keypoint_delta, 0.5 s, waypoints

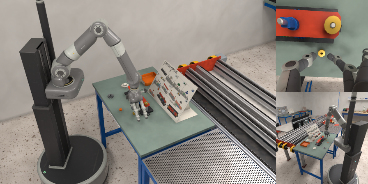R -25 1304 1520, 0 100 0, 46 0 -89, 34, tips 0 -30 176, 30 122 159, 0 27 178, -30 123 159. Base. Camera 1352, 0 60 80, 100 0 0

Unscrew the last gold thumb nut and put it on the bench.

R527440509530499510470500490t500501500i500502498m500499500r500502498 B500500500
